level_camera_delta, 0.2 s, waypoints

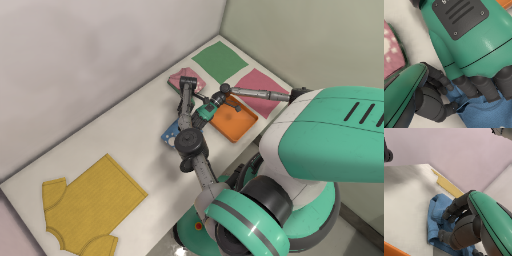R 125 951 493, -35 85 -39, -56 -52 -65, 21, tips 15 28 125, 21 64 125, 4 64 125, -13 65 122, -28 67 109. L 45 953 558, -38 79 -48, -49 -61 -62, 21, tips 15 -29 124, 21 -65 126, 4 -65 125, -13 -65 121, -27 -67 110. Base. Camera 992, 9 88 46, 100 -10 0

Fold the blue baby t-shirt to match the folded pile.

R509492508504501496499t500500500i500500500m500501500r500500500l500501500 L509493509504500496501t500500500i500500500m500499500r500500500l500500500 B500500500
